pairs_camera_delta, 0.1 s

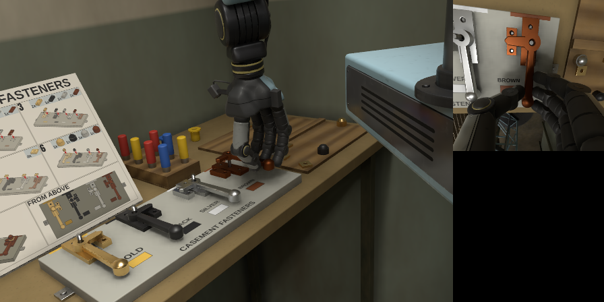R 68 13 892, 15 89 44, 63 -43 65, 10, tips 0 -18 175, 30 16 177, 0 16 178, -30 17 177. Base. Camera 401, -11 -93 -35

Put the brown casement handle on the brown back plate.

position x=+0 y=+5 z=+1 rotation rx=+0.0 ry=-0.1 rz=+0.2 grip=-10 thumb thumb_x=+0 thumb_y=+21 thumb_z=-10 index index_x=+0 index_y=-11 index_z=-5 middle middle_x=+0 middle_y=-13 middle_z=-5 ring ring_x=+0 ring_y=-12 ring_z=-5 | base forward=+0 left=+0 turn_left=+0.0
